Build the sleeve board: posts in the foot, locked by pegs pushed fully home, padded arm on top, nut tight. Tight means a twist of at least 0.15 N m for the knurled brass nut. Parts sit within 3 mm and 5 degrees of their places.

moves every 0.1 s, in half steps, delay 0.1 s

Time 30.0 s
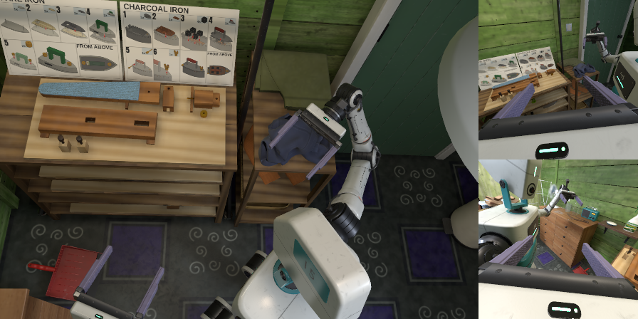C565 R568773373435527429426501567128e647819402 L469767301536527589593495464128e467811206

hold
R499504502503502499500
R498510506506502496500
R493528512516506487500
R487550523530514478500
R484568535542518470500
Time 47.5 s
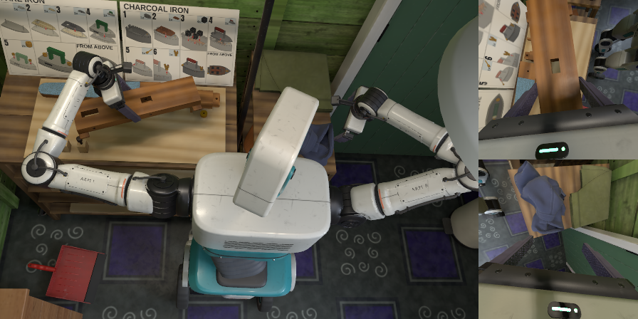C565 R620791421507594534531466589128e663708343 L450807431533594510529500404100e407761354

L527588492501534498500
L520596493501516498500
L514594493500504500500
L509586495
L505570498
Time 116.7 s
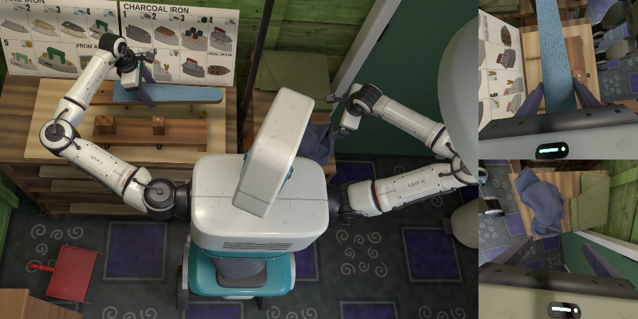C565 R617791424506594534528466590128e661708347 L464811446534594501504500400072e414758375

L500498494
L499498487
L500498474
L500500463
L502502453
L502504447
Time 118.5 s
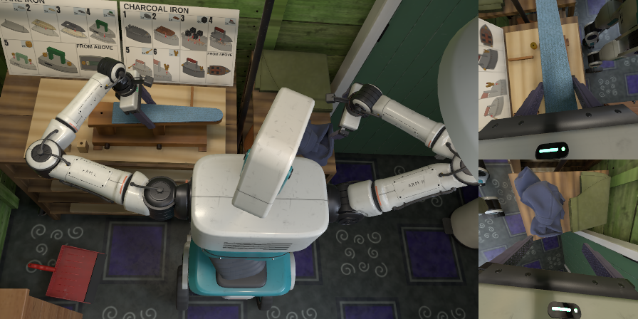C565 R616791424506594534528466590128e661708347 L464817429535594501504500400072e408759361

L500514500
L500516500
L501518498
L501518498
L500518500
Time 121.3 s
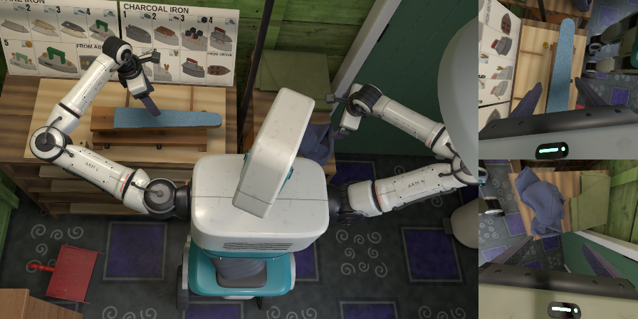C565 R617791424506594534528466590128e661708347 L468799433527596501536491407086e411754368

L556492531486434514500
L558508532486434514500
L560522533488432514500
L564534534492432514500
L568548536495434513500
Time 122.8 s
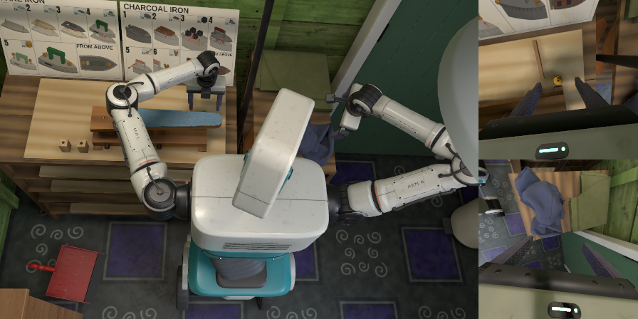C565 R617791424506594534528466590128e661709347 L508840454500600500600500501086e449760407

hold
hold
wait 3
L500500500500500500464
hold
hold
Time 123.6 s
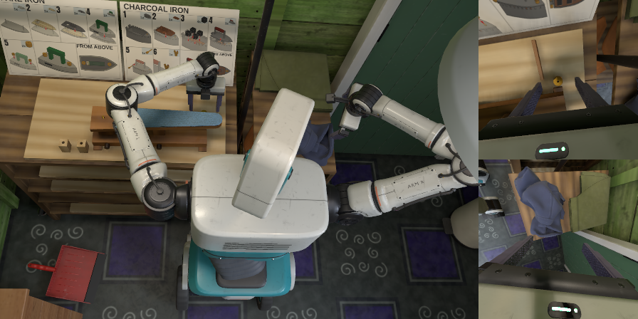C565 R617791424506594534528466590128e661709347 L507841454500600500600500501086e449761407

hold
hold
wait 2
L499504497
L500514496
L499526497
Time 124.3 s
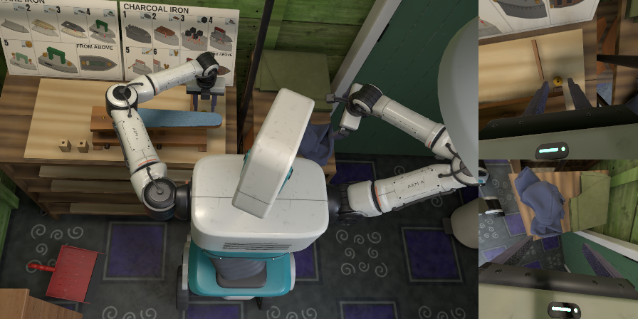C565 R617791424506594534528466590128e661709347 L507841453500600500600500501050e449761407

L501532498
L500532500
L500528500
L500518500
L500508500
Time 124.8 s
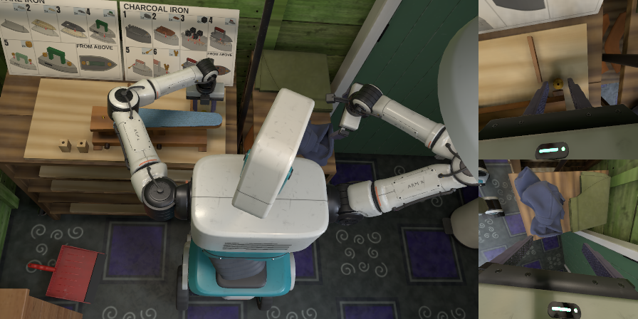C565 R617791424506594534528466590128e661709347 L507849453500600500600500501050e449765407

hold
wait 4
L500500500500500500460
L500500500500500500460
L500500500500500500460
L500500500500500500460
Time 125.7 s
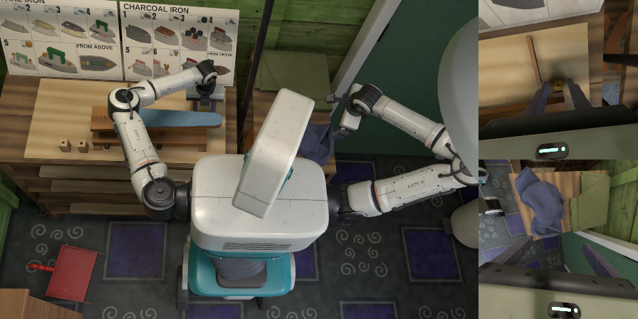C565 R617791424506594534528466590128e661709347 L507850453500600500600500501040e450766407

hold
hold
L500498500
L500492500
L500476500
L500458500
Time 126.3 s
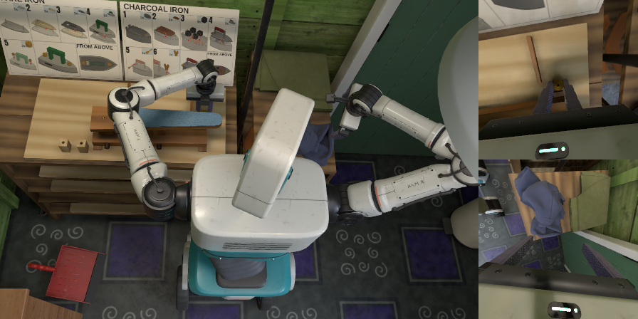C565 R617791424506594534528466590128e661709347 L507849453500600500600500501027e449765407

L494438498499496502500
L485420494499490502500
L471406491500478500500
L452396485498464499500
L433396479498452499500
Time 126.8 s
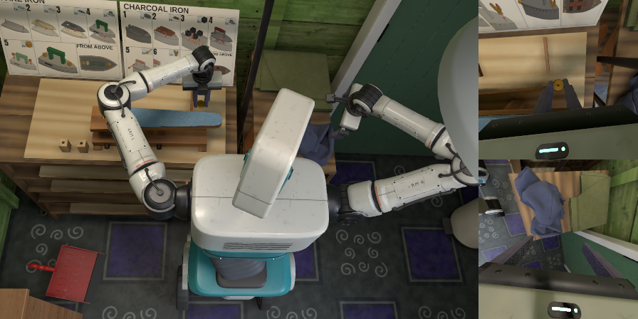C565 R617791424506594534528466590128e661709347 L503828451500600501599500514027e445757405

L420402474498442499500
L410410472497436501500
L402420469497430501500
L397432467499428502500e443470438
L393444466499428502500
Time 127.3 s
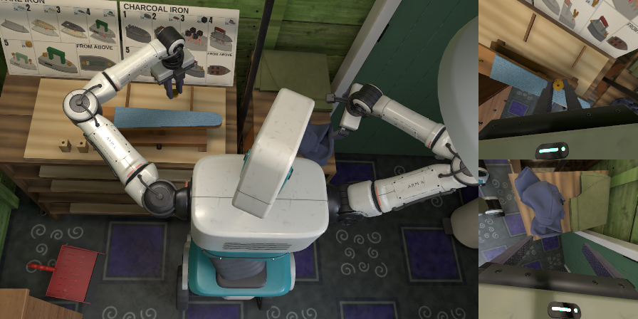C565 R617791424506594534528466590128e661709347 L479803444500600501575499567027e428747392

L389456466498426499500
L383470464498426499500
L379488462497430501500
L379510462499436502500
L389534466499450502500
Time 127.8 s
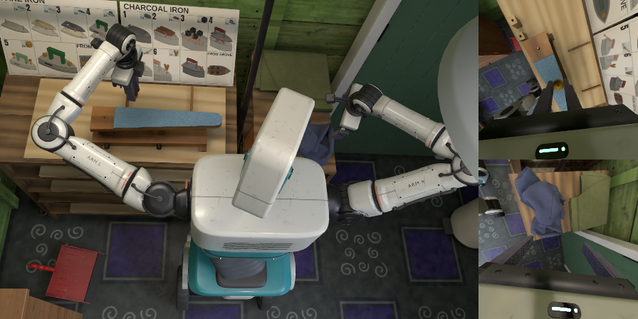C565 R617791424506594534528466590128e661709347 L447795434501600500516500599027e414746372

L408558472499472502500
L435568480499488502500
L463562490
L484546496
L494528500
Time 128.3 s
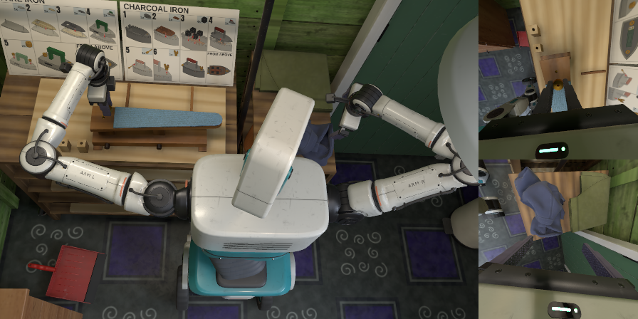C565 R616791424506594534528466590128e661709347 L428810428500600500496500600027e407753357

L500512500
L501504498500498500500
L500500500
hold
hold
hold
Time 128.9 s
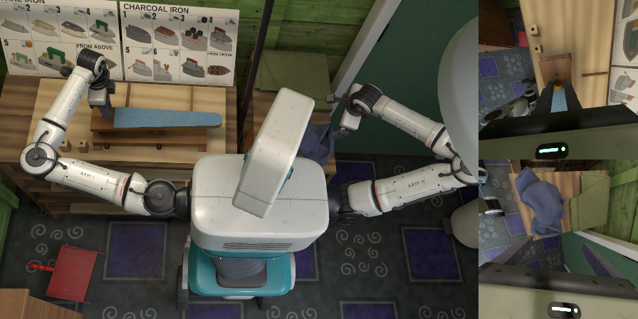C565 R617791424506594534528466590128e661708347 L428813428500600500495500600027e407754357

L496500499
L492500499
L484502498
L477504497
L479510498501500498500
L486514498
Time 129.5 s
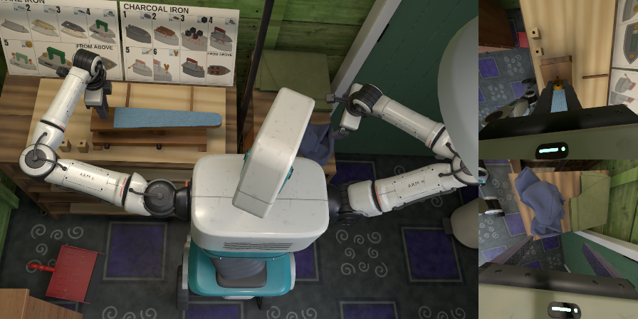C565 R617791424506594534528466590128e661708347 L425813428500600500495500600027e406755355

L494512500
L498506499
L500502500
hold
hold
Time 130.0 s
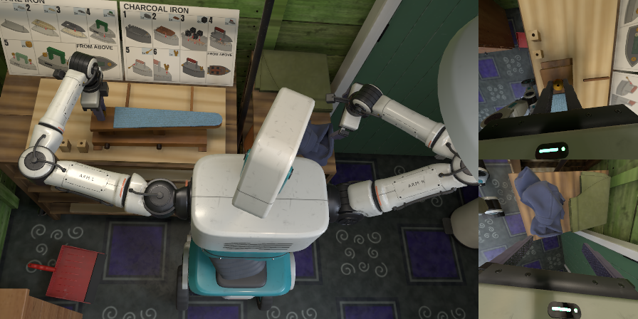C565 R617791424506594534528466590128e661708347 L423816428501600500495500600027e406755354

L500502500
L500504500499500502500
L498506499
L500508500
L500508500
L500508500
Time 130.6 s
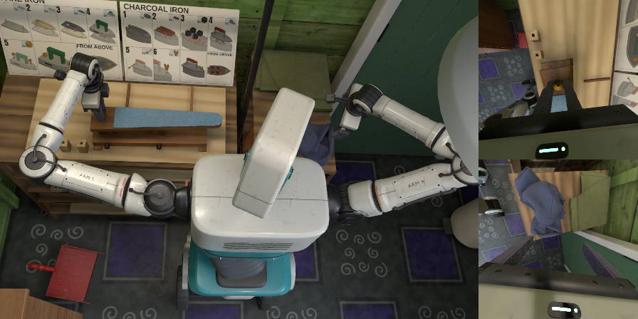C565 R617791424506594534528466590128e661708347 L423817428500600500495500600027e406755354

L500508500
L500508500
L500508500
L498500499
L498500499
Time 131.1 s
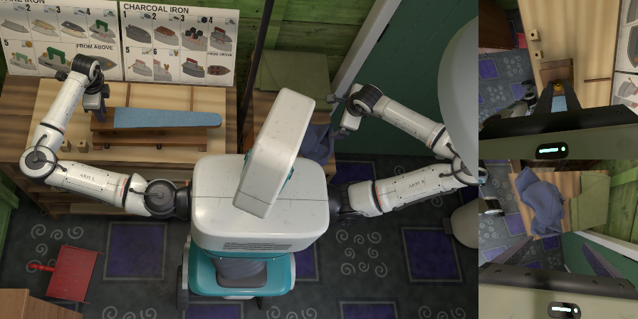C565 R617791424506594534528466590128e661708347 L423818428499600500495500600026e406756355

hold
hold
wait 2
L501500498500528500500
L501500498500558500500
L498500499500582500500
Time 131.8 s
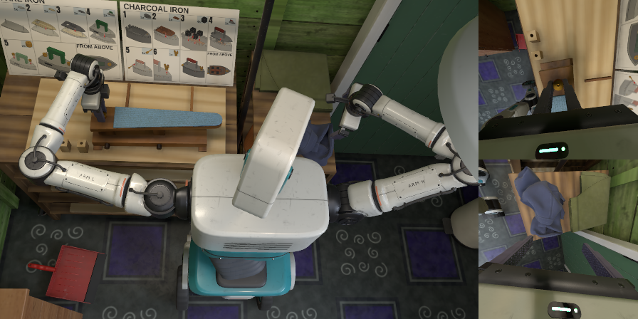C565 R617791424506594534528466590128e661708347 L423818427500600500504500600026e406756354

L498500499498600499500
L498500499498606499500
L501500498500608500500
L501500498500608500500
L498500499500608500500
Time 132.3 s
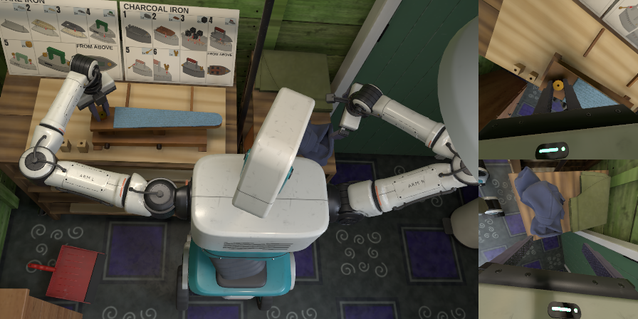C565 R617791424506594534528466590128e661708347 L423818427500600500582500558026e406756354

L498500499497608501500
L498500499499608502500e501494503
L498500499500610500500
L498500499500610500500
L498500499499608502500
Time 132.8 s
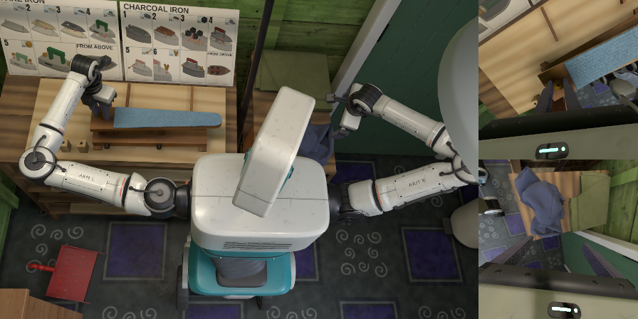C565 R617791424506594534528466590128e661708347 L423818427500600500591500459026e406756354

L498500499499608502500
L498500499499608502500
L498500499499608502500
L498500499499608502500
L498500499499608502500
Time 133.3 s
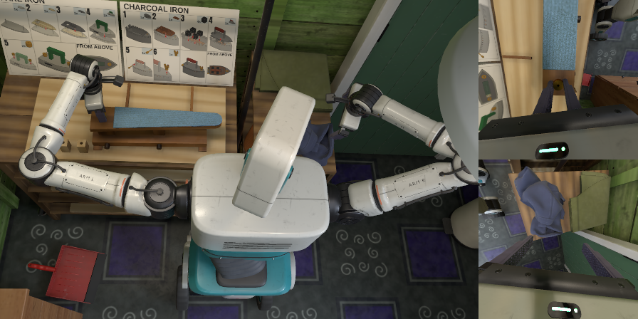C565 R617791424506594534528466590128e661708347 L423818427500600500511500401026e406757354

Re498500499 L498500499497608501500e501494503
L498500499497608501500
L498500499499608502500
L498502499499608502500
L498502499499608502500
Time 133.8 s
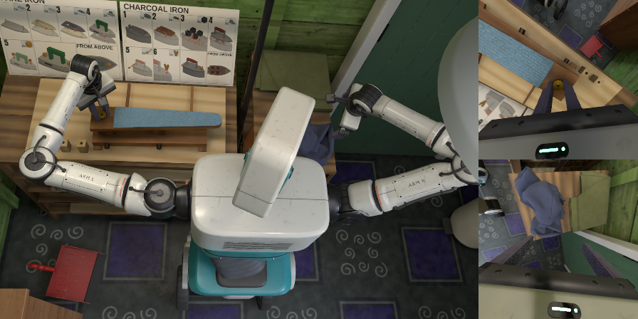C565 R617791424506594534528466590128e661708347 L423818427500600500421501439026e406756354

L498500499499602502500
L498500499499564502500
hold
hold
L500500500499500502500
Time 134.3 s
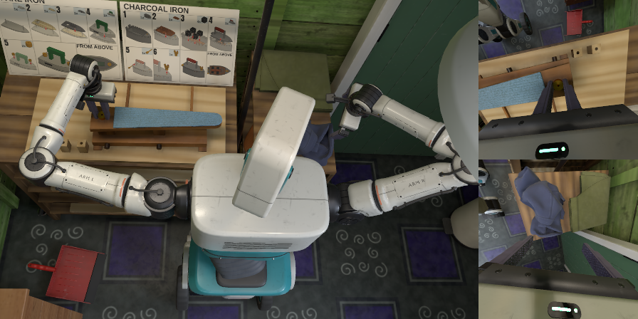C565 R617791424506594534528466590128e661708347 L423818427501600500400501504026e406757354

L500502500499500502513
hold
hold
hold
hold
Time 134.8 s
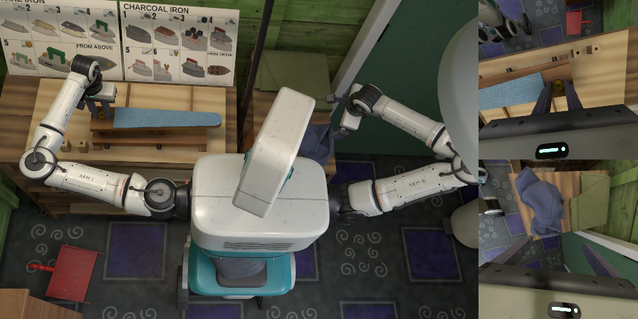C565 R617791424506594534528466590128e661708347 L423819427500600500400500504039e406757354

L500498500
L500498500500496500500
L499500502500472500500
L500500500500444500500
L500500500500416500500
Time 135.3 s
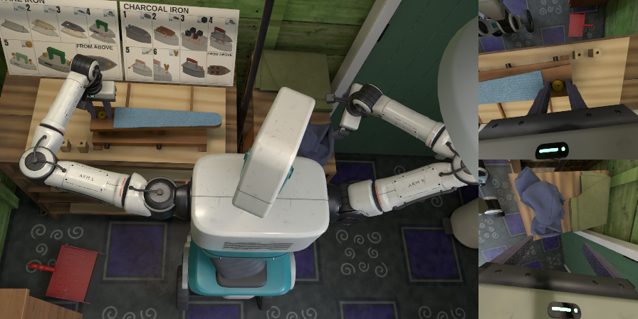C565 R617791424506594534528466590128e661708347 L423819427500600500401500489039e406757354

Re498500499 L500500500500398500500e501494498
L500500500500392500500
L500498500500390500500
L500500500500388500500
L500500500502388501500
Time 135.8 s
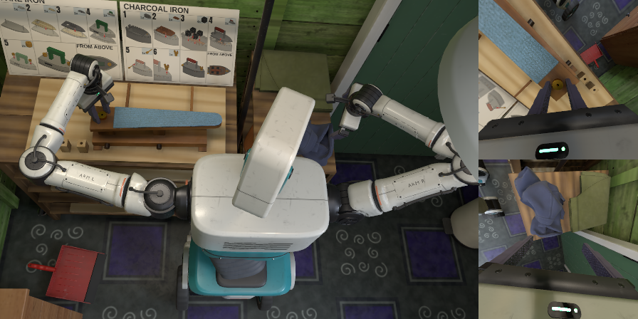C565 R617791424506594534528466590128e661708347 L423819427500600499463499407039e406756354

L500500500500390500500
L500500500500390500500
L502502501500390500500
L500500500502390501500e501496496
Re502506501 L500500500502390501500
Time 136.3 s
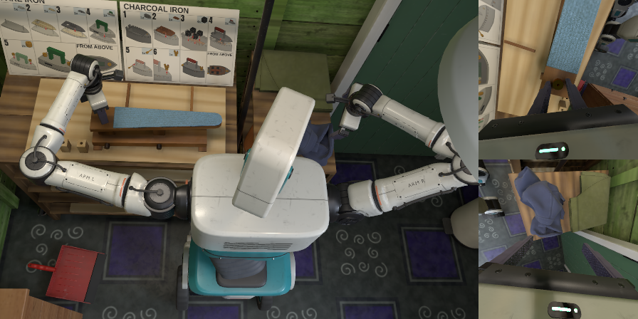C565 R617791424506594534528466590128e661708347 L423819427500600499554500416039e406757355

L500500500500390500500
L500500500500388500500e503496499
L500498500500388500500
L500500500500390500500
L500502500500390500500
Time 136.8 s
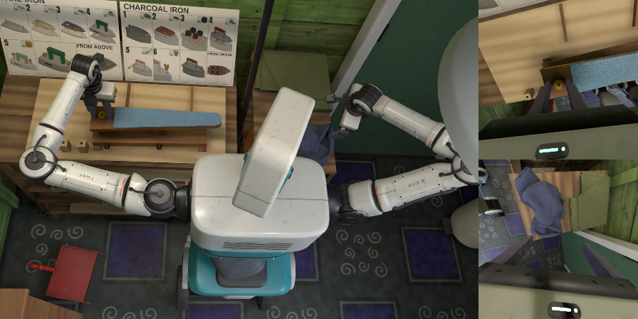C565 R617791424506594534528466590128e661708347 L423819427500600499600500506039e406756354

L500500500502390501500
L500500500500390500500
L500500500500390500500
L500500500500390500500
Re498500499 L500500500500388500500e500494500
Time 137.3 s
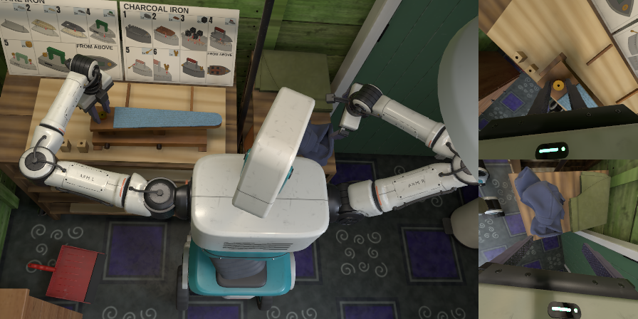C565 R617791424506594534528466590128e661708347 L423819427500600500544500590039e406757354

L500500500500388500500
L500498500500390500500
L501500498500390500500
L500500500500390500500
L500500500498398499500
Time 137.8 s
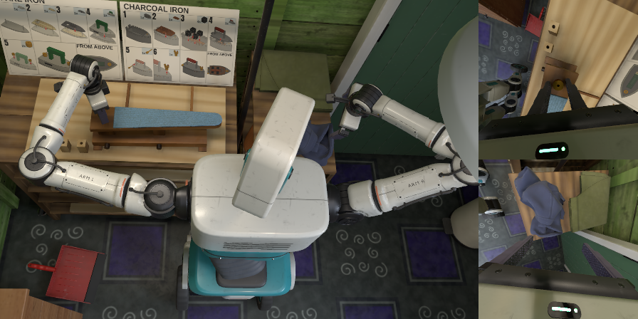C565 R617791424506594534528466590128e661708347 L423819427500600500443500582039e406756354

L500500500498436499500
L500502500500478500500
hold
hold
hold
hold
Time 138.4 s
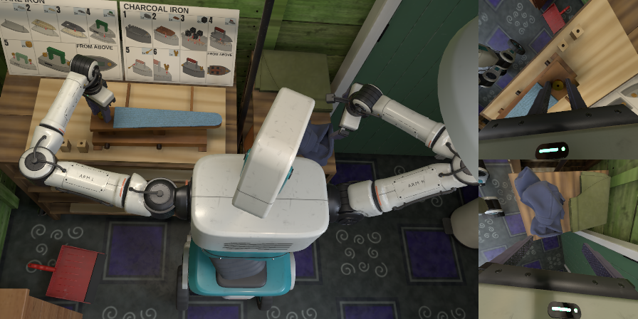C565 R617791424506594534528466590128e661708347 L423819427500600500416500555039e406756354

hold
L499500502
hold
hold
hold
L500500500500500500462
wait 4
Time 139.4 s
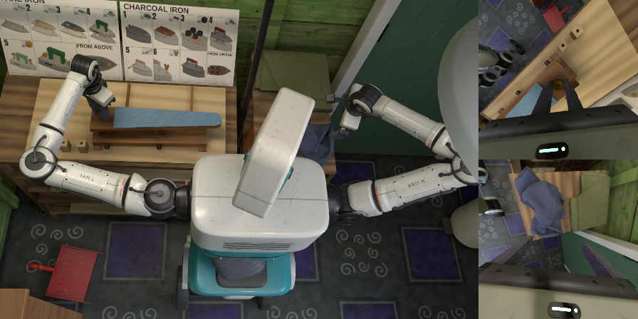C565 R617791424506594534528466590128e661708347 L423819428500600500416500555027e406756354

hold
L500500500500514500500
L500500500500538500500
L500500500500564500500
L500500500500588500500
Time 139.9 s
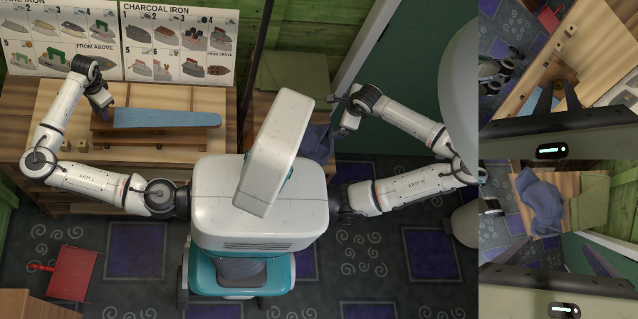C565 R617791424506594534528466590128e661708347 L423819428500600500429500570027e406757354

L500500500500600500500e502494501
L500500500500602500500
L500500500500602500500
L500500500500604500500
L498500499500604500500
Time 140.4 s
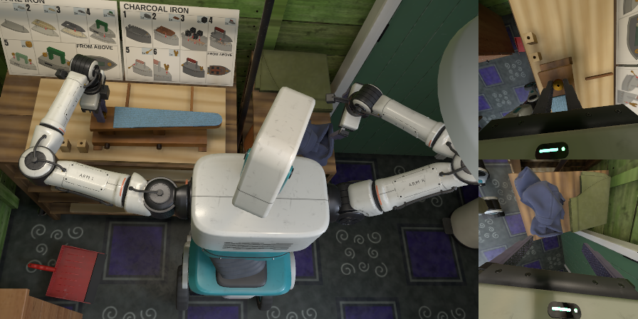C565 R617791424506594534528466590128e661708347 L423819428500600500516500599027e406756354

L498500499500602500500
L498500499500602500500
L500500500499604502500
L500500500499604502500
Re498500499 L498500499500602500500e500494500
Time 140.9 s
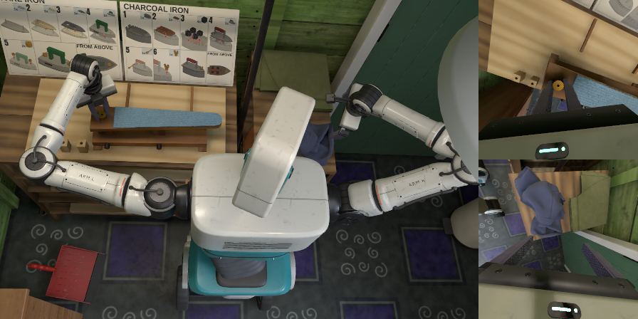C565 R617791424506594534528466590128e661708347 L423819428500600500595500532027e406757354

L498500499500602500500
L498500499500604500500
L498502499499604502500
L498502499499602502500
L498502499499602502500
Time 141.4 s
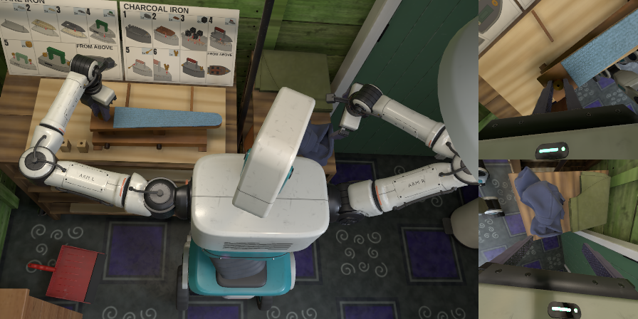C565 R617791424506594534528466590128e661708347 L423819428500600500585500447027e406756354

L500500500500604500500
L500500500500604500500
L500500500500602500500
Re498500499 L500500500500602500500e501494503
Re503506499 L500500500498604499500
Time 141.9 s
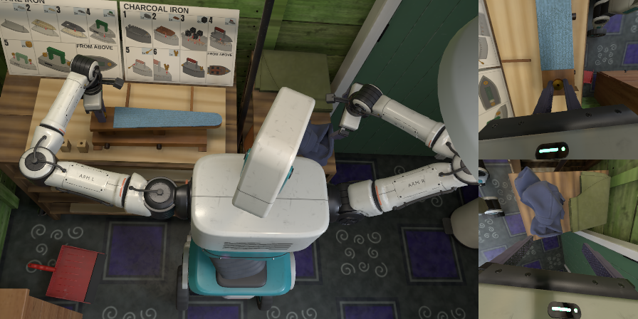C565 R617791424506594534528466590128e661708347 L423819428500600500503500400026e406757354

L500500500498604499500
L500502500500604500500
L501502498500604500500
L499502497499602502500
L498500499497602501500
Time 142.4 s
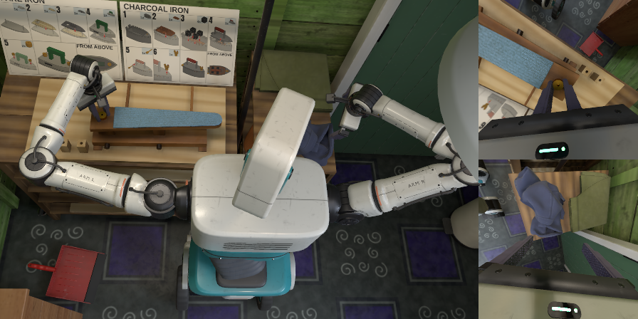C565 R617791424506594534528466590128e661708347 L423819428500600501418501443026e406757354

L498500499497604501500
L498500499499580502500
L498500499499538502500
hold
hold
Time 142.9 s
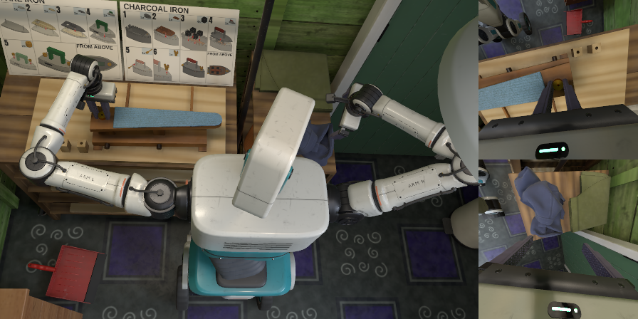C565 R617791424506594534528466590128e661708347 L423819428500600500400500505026e406757354

L498500499499498502513
hold
hold
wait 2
L500500500500500500500
L500500500500496500500
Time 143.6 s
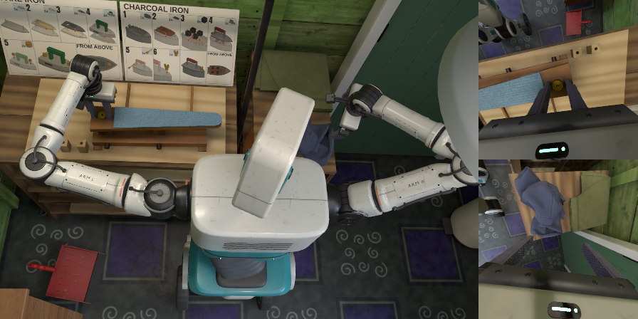C565 R616791424506594534528466590128e661708347 L423819427500600500400500505039e406757354

L500500500500472500500e503494499
L500500500500444500500
L502500501500416500500
L500500500500398500500
L500500500500392500500
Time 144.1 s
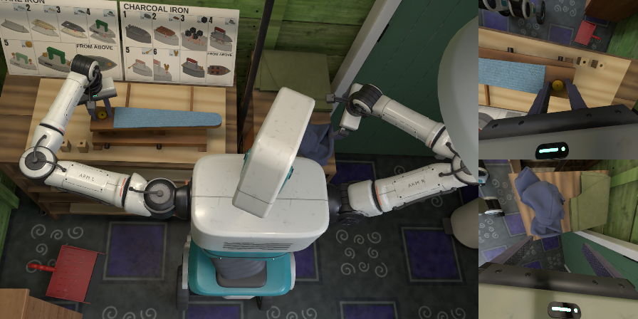C565 R617791424506594534528466590128e661708347 L423819427500600500410500456039e406756354

L500500500500390500500
L500500500500388500500
Re498500499 L500500500500388500500e500494500
L500500500500390500500
L500498500500390500500
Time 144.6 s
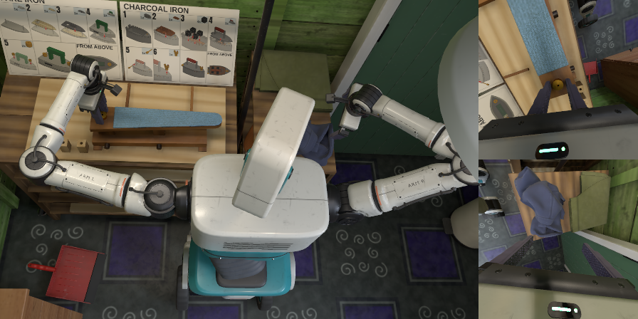C565 R617791424506594534528466590128e661708347 L423819428500600500494500400039e406756354

L500500500500390500500
L500502500500390500500
L500500500500388500500
L500500500502388501500
L500500500502390501500
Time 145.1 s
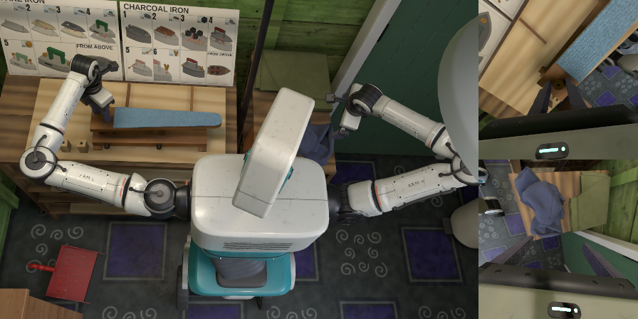C565 R617791424506594534528466590128e661708347 L423819428500600500584500446039e406756355

L500500500500390500500
L500500500500390500500e502494501
L500500500500390500500
L500500500500390500500
L500502500500388500500
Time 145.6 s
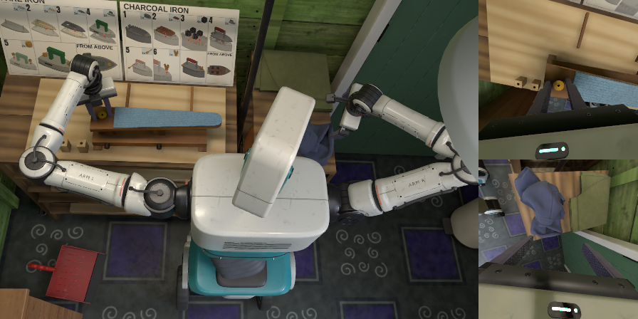C565 R617791424506594534528466590128e661707347 L423819427500600500589500546039e406756354

L500500500500388500500
L500500500500390500500
L500500500500390500500
L500498500500390500500
Re498500499 L500500500500390500500e500494500
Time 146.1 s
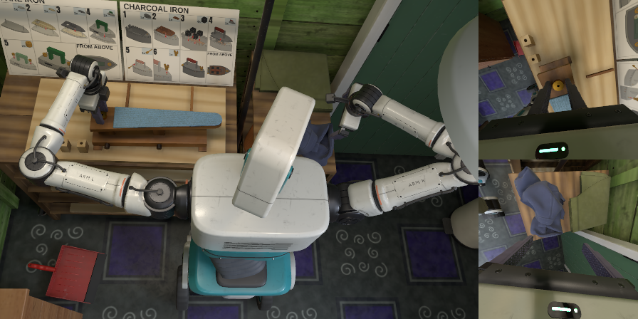C565 R617791424506594534528466590128e661707347 L423819428500600500503500600039e406757354

Re503508499 L500500500500390500500
L500498500500390500500
L500500500498396499500
L500500500498436499500
L500500500500478500500
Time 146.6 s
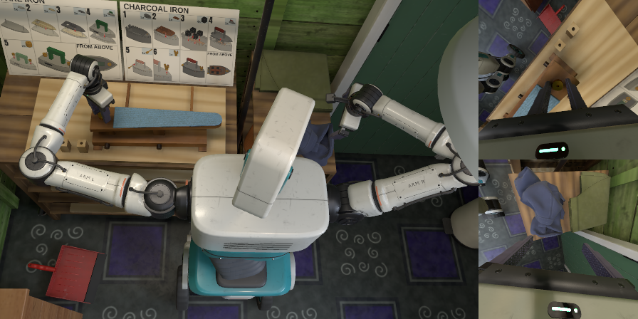C565 R617791424506594534528466590128e661709347 L423819428500600500418500558039e406756354

hold
hold
L500502500500502500462
hold
hold
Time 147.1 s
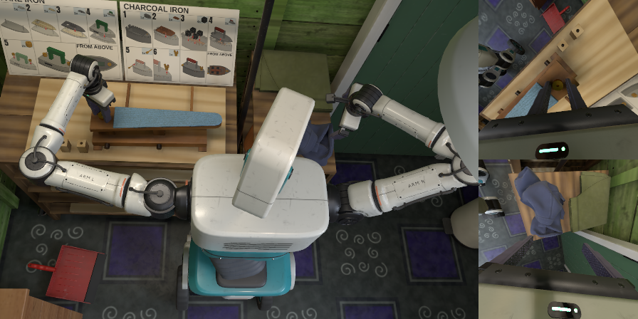C565 R617791424506594534528466590128e661708347 L423819428500600500416500555039e406757354

hold
hold
hold
L500500500500504500500
L500500500500526500500
L500500500500552500500
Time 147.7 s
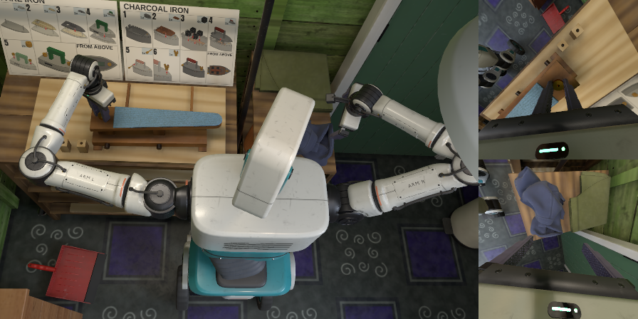C565 R617791424506594534528466590128e661708347 L423819428500600500417500556027e406757354

L500500500500576500500
L500500500500594500500e502494501
L500500500500602500500
L500500500500604500500
L498500499500604500500
